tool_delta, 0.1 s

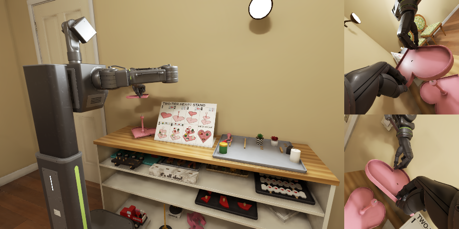R -239 146 1276, 9 98 18, 15 -19 97, 0, tips 13 34 103, 20 43 105, 5 43 104, -9 36 47, -18 35 42. L -281 147 1420, 18 98 -5, -85 19 49, 0, tips 13 -35 104, 20 -45 106, 6 -44 104, -9 -36 47, -18 -35 43. Base. Camera 463, 0 22 98, 100 2 0

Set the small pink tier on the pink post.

R500495531500502500500t504530482i495482491m499483488r500500500l500500500 L500505530498500499500t506465477i495518491m498518488r500500500l500500500 B500500500
